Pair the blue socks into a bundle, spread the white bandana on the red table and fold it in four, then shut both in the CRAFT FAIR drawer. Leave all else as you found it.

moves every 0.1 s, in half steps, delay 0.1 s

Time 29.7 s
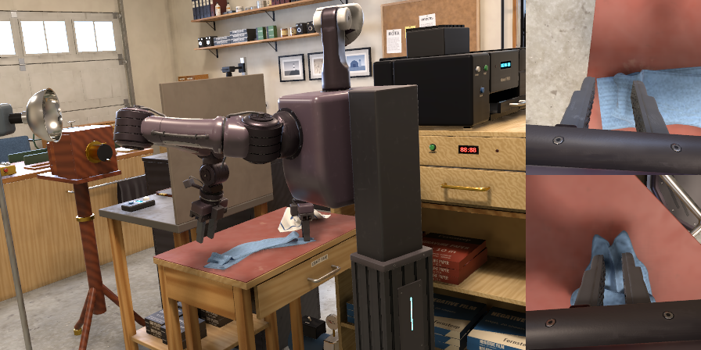C511 R524643684500600500508500400016e588543705 L446624644476595519562500579036e421530577

R502504499500500500494
hold
hold
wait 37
R495494498500498500500 L499498496
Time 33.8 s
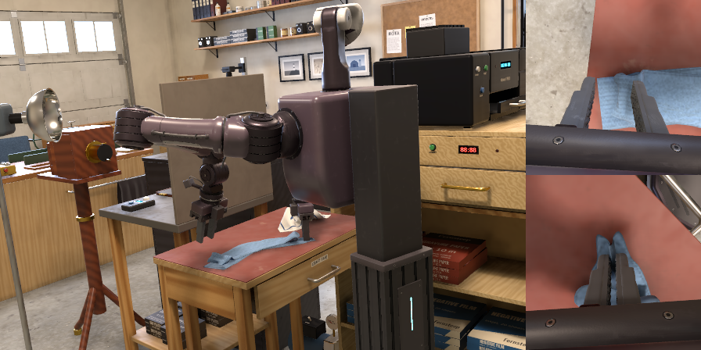C511 R524643684500600500507500400005e588543705 L446624644476595519562500579036e421530577

R485480495499494503500 L495498493500502500500
R470460494499490503495e481476500 L490496489497504499500
R458442490499488504500e474466499 L486494486497504497500
R447432487500486506500 L481494481497504497500
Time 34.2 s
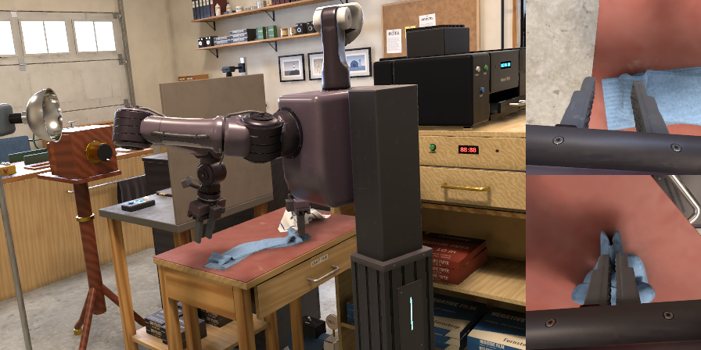C511 R519637684498600499513500401005e585540705 L444623643477596518563500577036e421530575

R439430484500482506500e459456493 L477494477497506497500
R424432478499476509500e447442487 L472490474496508495500
R415438471497472510500 L468490469495508493500
R406446464495468510500 L464490464493508492500
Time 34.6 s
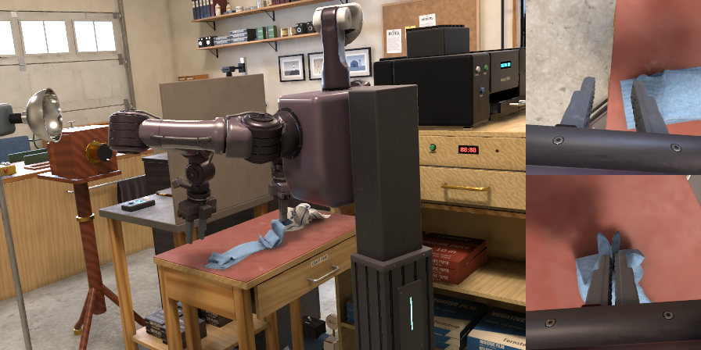C511 R504622679493600498528500404003e577530703 L438622638482597517567500574036e420531565

R402456459496466512500 L463488467494510494500
R402478452494464513500e430494476 L463490469494510494500e507502461
R406500445492462513500e429506473 L468490471494508494500
R413520442492462513500e431532474 L474492475494506496500
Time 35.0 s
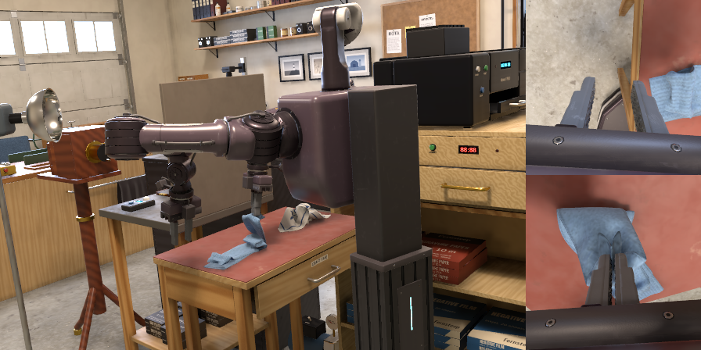C511 R482615669486599491553499415003e562526698 L430620630488598513572499569036e422533553

R422534443492466513500e437542474 L480494480495504498500
R439546448493472511500 L487494488496504499500
R456554454495476508500 L496496495
R466556459496480506500 L501496497
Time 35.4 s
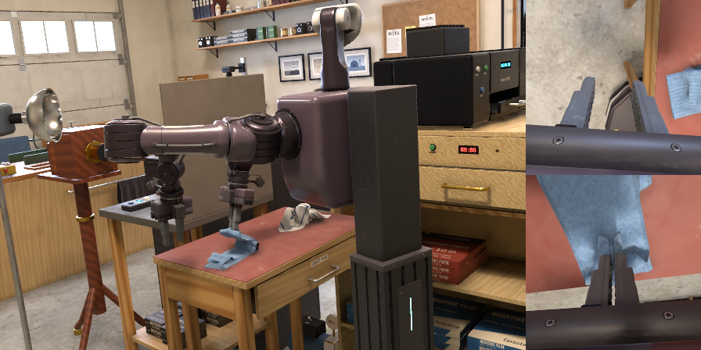C511 R465624657482596481572500431003e548533692 L425619627491599510575500567036e423534549

R473552465496484506500
R480540475497490503500
R490524484499494503531
R497510491499496503500
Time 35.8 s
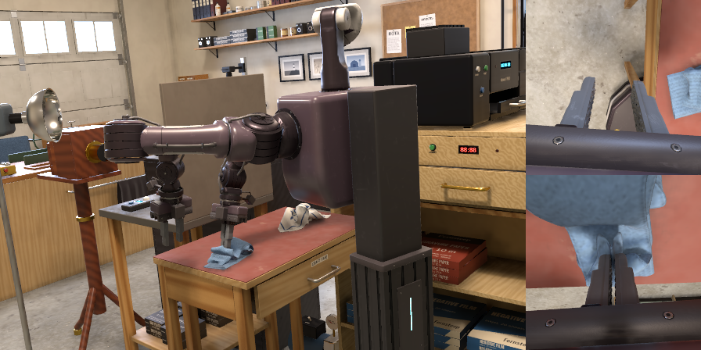C511 R459634650482595476579500439003e540541686 L425619626491599510575500567036e423534549

hold
hold
hold
hold
hold
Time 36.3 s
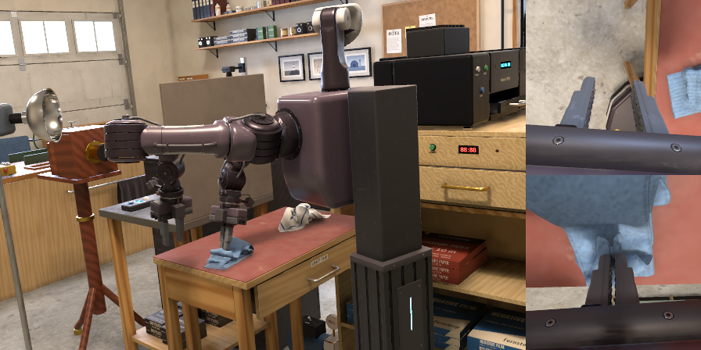C511 R459635649481595475580500440003e540542686 L425619626491599510575500567036e423534549

hold
hold
hold
R504496501
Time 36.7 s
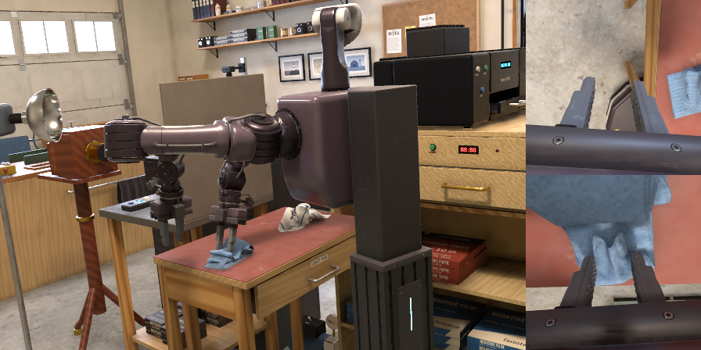C511 R459635649481595475580500440034e540542686 L425619626491599510575500567036e423534549

R504482501
R505466502 L505498502
R514450516500496500500 L512498510
R527442535500492500500 L523498522
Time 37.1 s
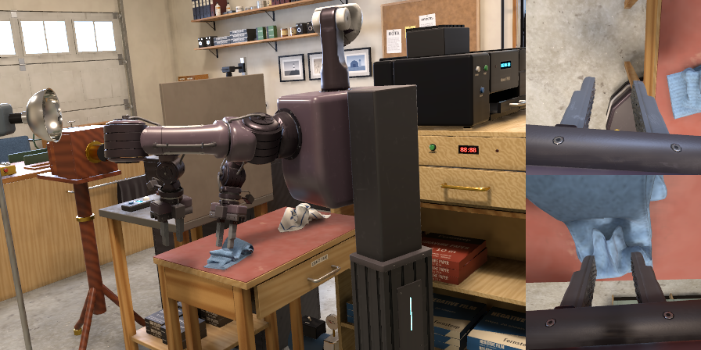C511 R459631650481595475580500440034e541540687 L425619627491599510575500567036e423534549

R543450561500488500500e539458524 L536498536
R559466581500484500500 L549498548
R567474591500482500500 L553498553
R567478593500482500500 L554498555
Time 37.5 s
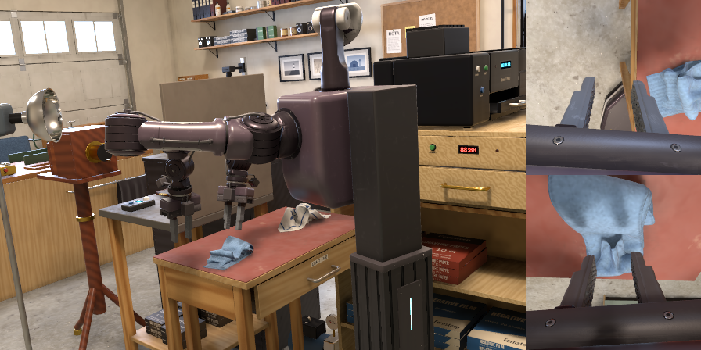C511 R468621662483595474585500447034e550532693 L432619634491599510575500567036e421530559

R567478593499480498500 L554498555
R567478591499480498500 L554498555e508482580
R565482593502482499500 L553500553e511486579
R565486598506482498500 L552500549502502499524e516492573
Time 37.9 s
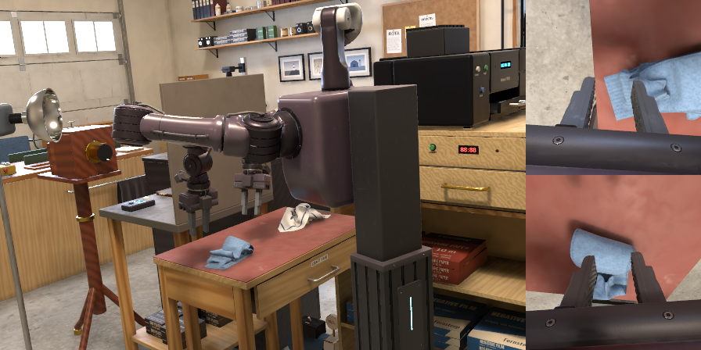C511 R482617683488595472592500460034e563526698 L443619647491599510575500567036e421527577

R560496602511482496500e509474497 L549504542502504499500
R555504606517482494500e497476492 L546508534500504500500
R551510607523484494500e488484491 L544510527500504500500
R548514610525484493500e490502497 L542510523500506500500
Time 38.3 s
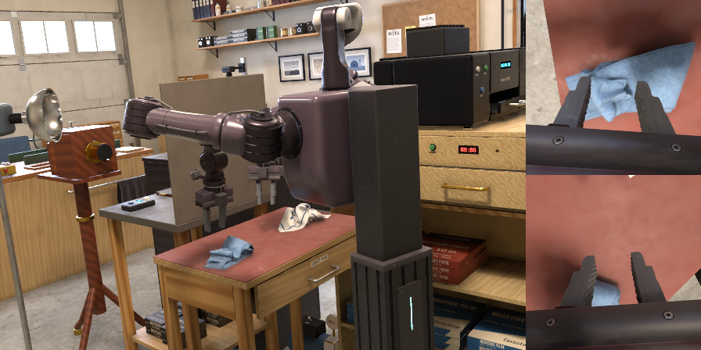C511 R494616706494597478596500473034e567520698 L454620657491599510576500565051e425525591

R549516612528484494500e493520505 L540510524500506500500
R550518610528484494500e498526507 L541512526502506499500
R550518610526484495500e505534509 L543512525502506499500
R548514610526484497500e508536510 L542510523500506500500
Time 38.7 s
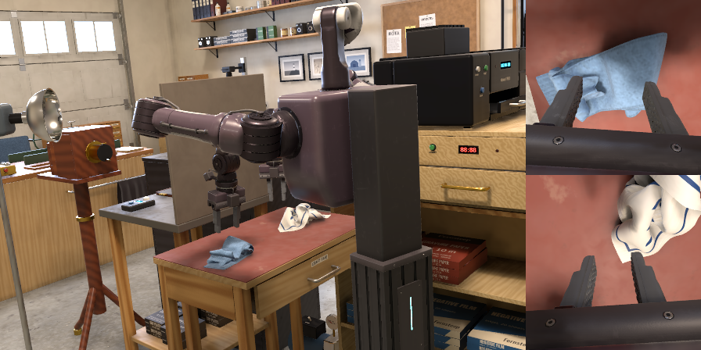C511 R505619731499600497599500485034e567522699 L463623663492599511579500562060e428526600

R548514604526486497500e510534509 L540510522500506500500
R542514593525486498500e507534508 L535510521500506500500
R531510569519490500500e502526506 L526508514
R520506544511494500500 L517504507500502500500
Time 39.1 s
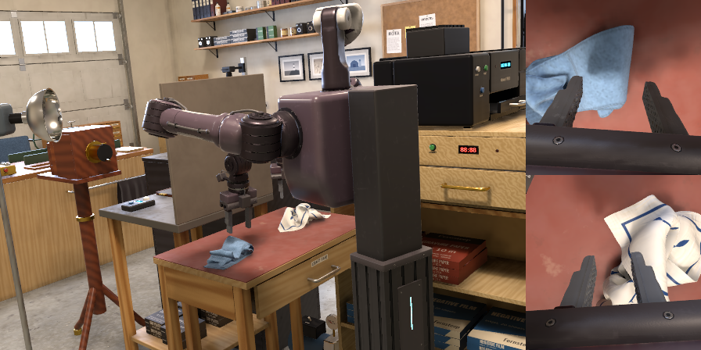C511 R514623755501599515600500497034e571529701 L471625668492599511581500558060e433528609

R509500518506496500500 L509500501
R503498501
hold
hold
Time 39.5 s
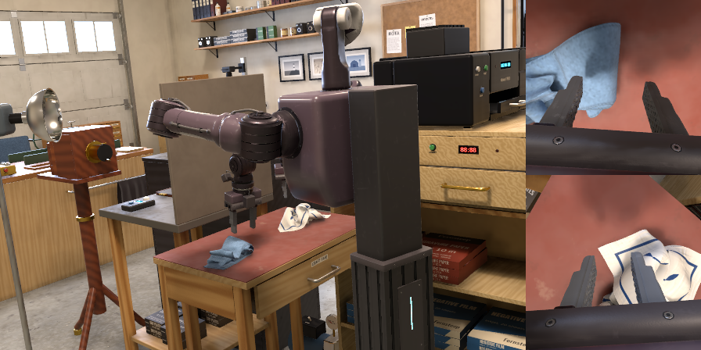C511 R517624762500598521600500500034e572530702 L474626670492599511582500557060e434528611

hold
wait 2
R500498494
hold
hold
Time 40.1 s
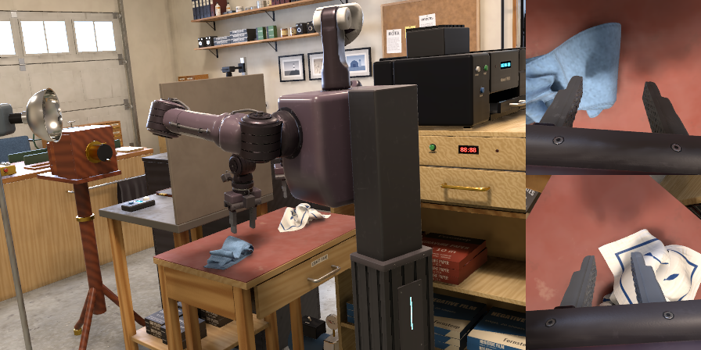C511 R517624761500598521600500500034e572530702 L474626670492599511582500557060e434528611

hold
L498508494
L497520491
L495536487
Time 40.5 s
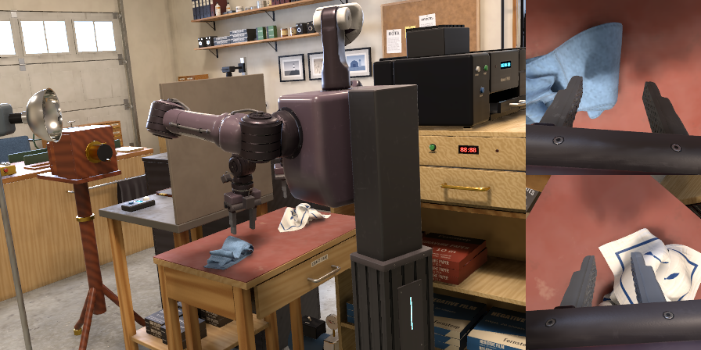C511 R517624761500598521600500500034e572530702 L473627669492599511582500557060e434529611

L493546486
L494548489
L497546492
L501534496
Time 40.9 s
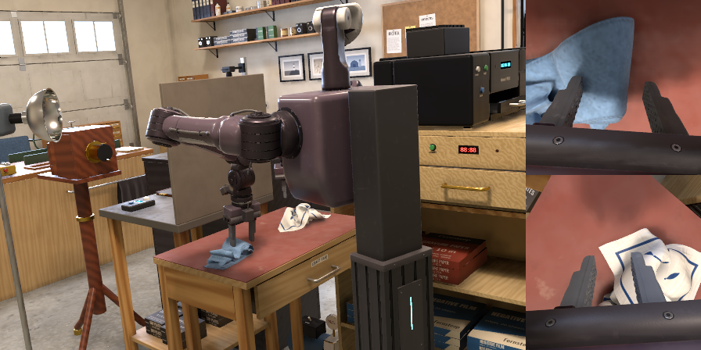C511 R517624761500598521600500500034e572530702 L472638667492599511582500557060e433534611

L501520497
L501510497
hold
L499506496502500499460
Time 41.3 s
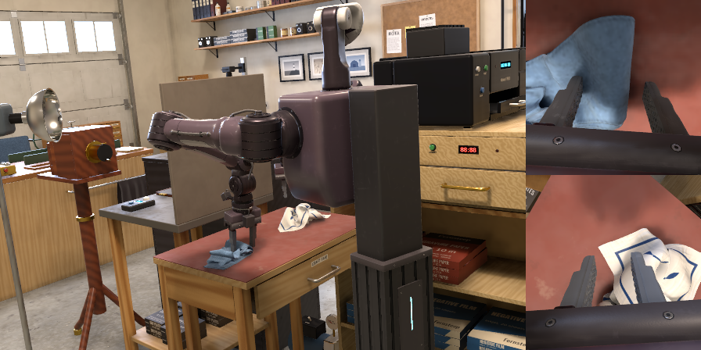C511 R517624761500598521600500500034e572530702 L472641667492599511582501557060e433537612

L499506496502500499460
L501506497499500498460
L501506497
L501506496502500499460
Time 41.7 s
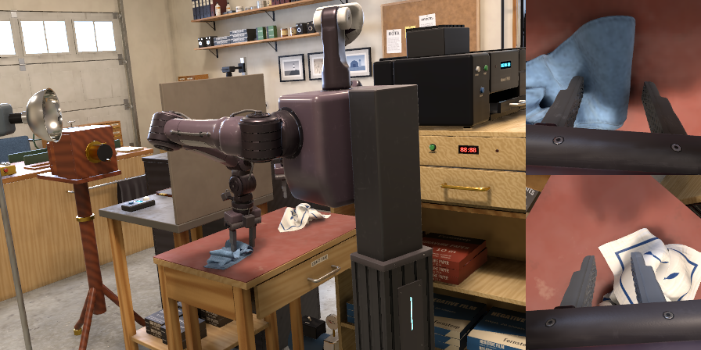C511 R517624761500598521600500500034e571530702 L472641667491599511582501557051e434537612

L501506497502502499460
L504506499501502497490
L504506499501500497492
L501506497499500498495
